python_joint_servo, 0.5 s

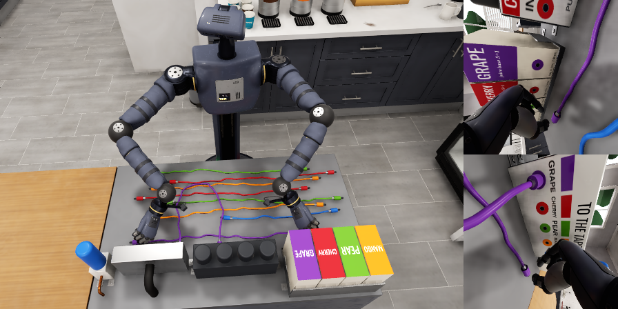R joints 78 50 -100 85 25 -75 44, 631 -442 913, -6 -70 -71, 100 -8 0, 7, tips 16 31 124, 16 63 125, 6 43 74, -10 40 66, -21 39 60. L joints 92 20 -125 73 42 -70 57, 693 248 912, 8 70 -71, -99 10 0, 7, tips 15 -31 124, 15 -62 125, 6 -44 74, -10 -40 66, -21 -39 60. Torso joints 720. Base. Camera 1160 -130 2052, -61 8 -79, 15 99 -2
right.servo_j([1.353, 0.874, -1.738, 1.481, 0.437, -1.301, 0.775])
right.gripper.move(0.007)
right.move_thumb(0.016, 0.031, 0.124)
right.move_index(0.016, 0.063, 0.125)
right.move_middle(0.006, 0.043, 0.074)
right.move_ring(-0.010, 0.040, 0.066)
right.move_little(-0.021, 0.039, 0.060)
left.servo_j([1.606, 0.344, -2.179, 1.279, 0.726, -1.222, 0.990])
left.gripper.move(0.007)
left.move_thumb(0.015, -0.031, 0.124)
left.move_index(0.015, -0.062, 0.125)
left.move_middle(0.006, -0.044, 0.074)
left.move_ring(-0.010, -0.040, 0.066)
left.move_little(-0.021, -0.039, 0.060)
torso.move(0.720)
base.move(0.000, 0.000, 0.000)

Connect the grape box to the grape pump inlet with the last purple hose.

right.servo_j([1.296, 0.852, -1.743, 1.442, 0.394, -1.262, 0.816])
right.move_thumb(0.015, 0.031, 0.124)
right.move_index(0.016, 0.062, 0.125)
left.servo_j([1.538, 0.316, -2.178, 1.212, 0.697, -1.206, 1.016])
left.move_index(0.016, -0.062, 0.125)
left.move_ring(-0.010, -0.041, 0.066)
